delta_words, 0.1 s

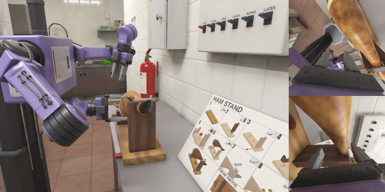R -92 262 802, 100 1 6, 0 -99 16, 87. L -132 143 928, -26 97 -3, 77 18 -61, 44. Base. Camera 469, 0 25 97, 100 1 0

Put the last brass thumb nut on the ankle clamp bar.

R right 0 tipaway 0 L left 22 down 28 away 64 tipnear 2 cw 7 tipleft 1 B500500500
